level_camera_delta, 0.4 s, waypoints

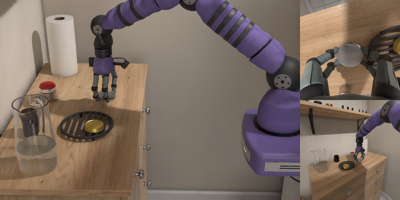R -168 784 1591, -1 100 0, -25 0 -97, 52, tips 19 -34 146, 18 34 146, -18 33 146, -18 -34 146. Camera 1693, -1 45 89, 100 1 0

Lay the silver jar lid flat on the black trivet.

R445498425500516500485t500512498i500482496m500482496r500519496
